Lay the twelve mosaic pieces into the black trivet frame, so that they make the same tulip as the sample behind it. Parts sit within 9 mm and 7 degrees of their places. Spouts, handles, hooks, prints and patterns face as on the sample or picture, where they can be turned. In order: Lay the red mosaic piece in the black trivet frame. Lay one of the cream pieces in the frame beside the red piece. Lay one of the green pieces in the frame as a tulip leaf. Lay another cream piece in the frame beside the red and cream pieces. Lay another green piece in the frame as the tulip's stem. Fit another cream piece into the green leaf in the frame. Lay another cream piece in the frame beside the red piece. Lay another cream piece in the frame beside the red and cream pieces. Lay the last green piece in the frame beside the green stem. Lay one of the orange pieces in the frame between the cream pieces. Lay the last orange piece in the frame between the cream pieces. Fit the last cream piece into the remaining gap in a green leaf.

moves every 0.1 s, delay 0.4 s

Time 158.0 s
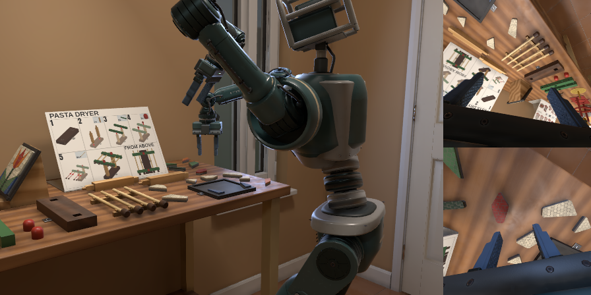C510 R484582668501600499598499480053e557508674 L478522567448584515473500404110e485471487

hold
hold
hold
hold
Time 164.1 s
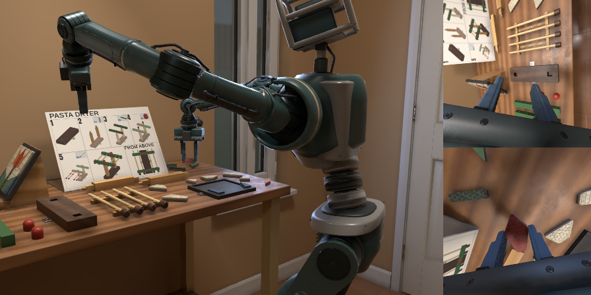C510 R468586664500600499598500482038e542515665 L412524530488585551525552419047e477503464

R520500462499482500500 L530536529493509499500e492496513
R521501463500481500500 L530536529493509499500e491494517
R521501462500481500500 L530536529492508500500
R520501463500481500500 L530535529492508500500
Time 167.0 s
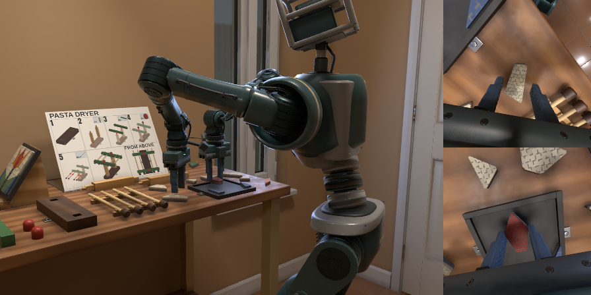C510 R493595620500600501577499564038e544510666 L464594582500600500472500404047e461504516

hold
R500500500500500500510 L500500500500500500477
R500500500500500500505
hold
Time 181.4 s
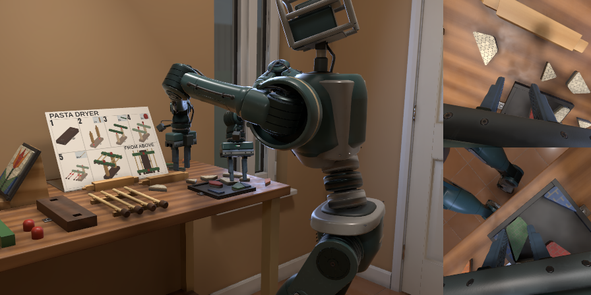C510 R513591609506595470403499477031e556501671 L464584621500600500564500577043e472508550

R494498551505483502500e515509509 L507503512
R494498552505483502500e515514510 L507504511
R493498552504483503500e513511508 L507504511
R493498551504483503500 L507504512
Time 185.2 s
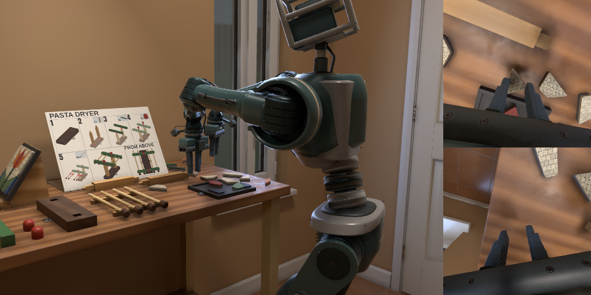C510 R487585688492600503467500405031e566512679 L474590637500600500568500573028e481517565

R453505502503500508500 L510499496500519499500
R463507502503500508500 L510499497500520499500
R475510501503500507500 L510500497500520500500
R487509501502500505500 L510500496500519500500
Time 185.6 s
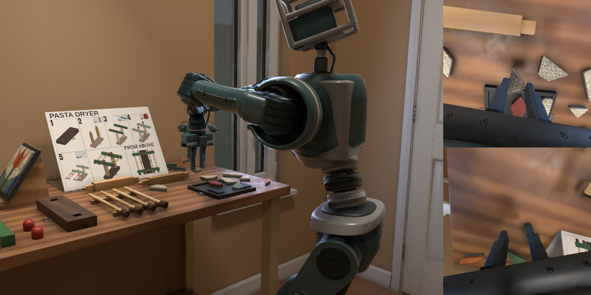C510 R464587689481598506467500405031e549518671 L477587635499600500585500552028e480513563

L510500496500519500500
R499501501 L509500496500519500500e500495499
L509500497500520500500
L510500497500520500500
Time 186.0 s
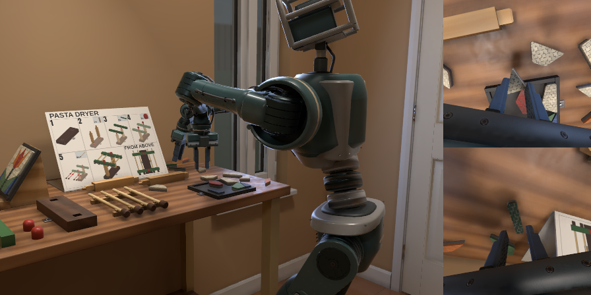C510 R450591689472595510467500405031e537525661 L481587634500600500597500526028e479513561

L510500496500519500500
L509500496500519500500
L509501496500519500500
L510502496499520500500
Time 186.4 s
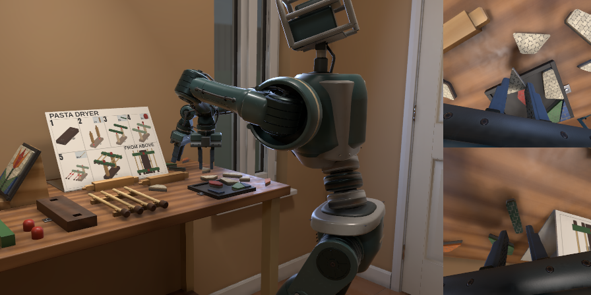C510 R450591689471595510467500405031e537527661 L485587632500600500600500497028e479511560

L510503497499520500500
L509504497500520500500
L507507497500519500500
L504508498500519500500
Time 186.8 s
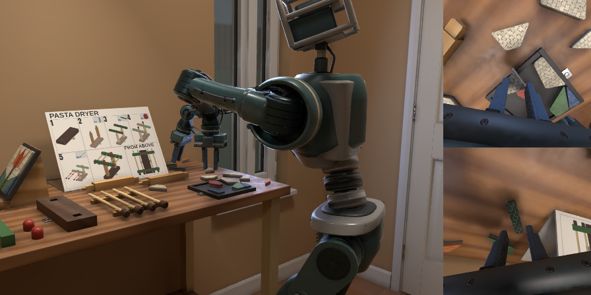C510 R450591689471595510467500405031e537527661 L489587631500600500595501470028e478511560

L503508499500519499500
L501507500500518499500
L500505500500516500500
L500502500500512500500
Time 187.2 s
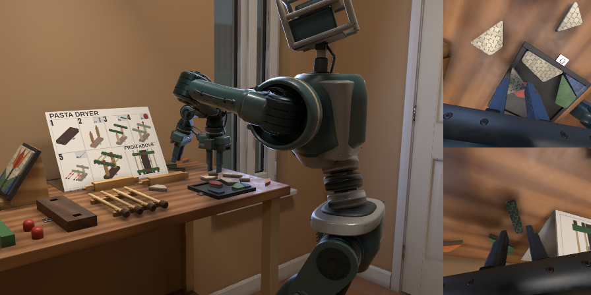C510 R450591689471595510467500405031e537527661 L493589629499600500583500444028e477512559

L501501500
hold
hold
hold
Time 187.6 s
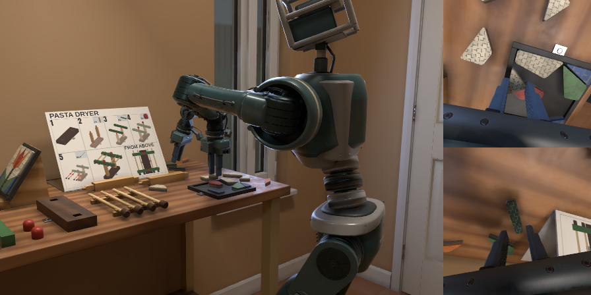C510 R450591689471595510467500405031e537527661 L493592629500600500566500425028e477515560

L500501500500499501500
R500501500 L501503500
R499507499 L501506500
R499514499 L500508500
R499516499 L499509501
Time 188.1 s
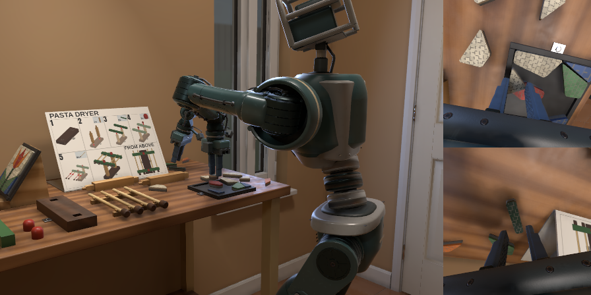C510 R450591689471595510467500405031e537527661 L493592629500600500564500423028e477515560

R500513500 L500507501
R500507500 L501504500
R501502500500499500500
R500500500
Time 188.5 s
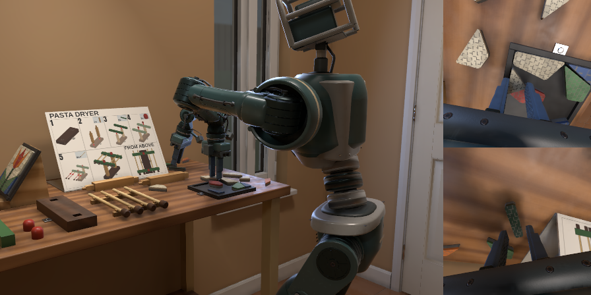C510 R449595689471595510467500405031e536528660 L493595629499600500565500424028e477516560

R500500500500500500469 L500500500500500500510
L500500500500500500505
hold
hold
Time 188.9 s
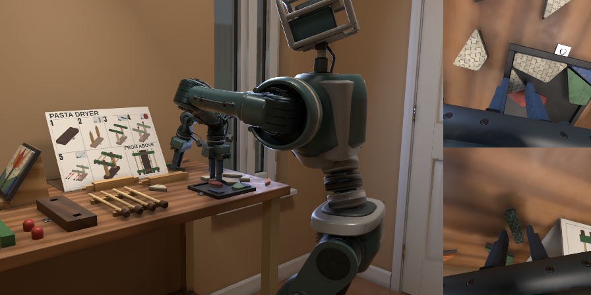C510 R450598689471595510468500405031e536530660 L493596629499600500565500424028e477518561

hold
hold
R500498500 L500499500
R500493500 L499493500
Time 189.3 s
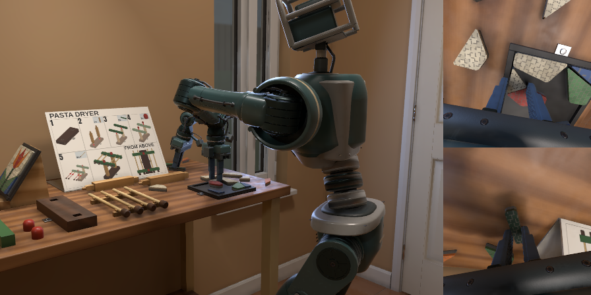C510 R449598689471595510468500405016e536530660 L493596629499600500565500424033e477518560

R500486500500499500500 L498487499500500500540
R501477499500496500500 L491483496500499500540
R503471496500492500500 L481483493500498500540
R509474491500487500500 L465488488500496500533
R514482485499483500500 L454495484500495500500
R517491481499481500500 L449499482500495500500
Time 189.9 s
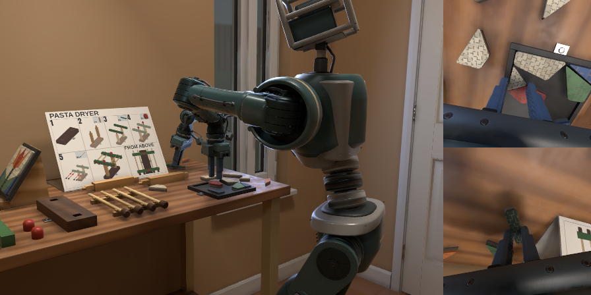C510 R449595689471595510468500405016e536529660 L493594629499600500565500424033e477516560

R518497478499480500500 L449501481500496500500
R519500477500480500500e520490514 L448501481500496500500
R518500477500481500500e517491511 L449501482500495500500
R518500477499481500500e516495510 L454501483500495500500
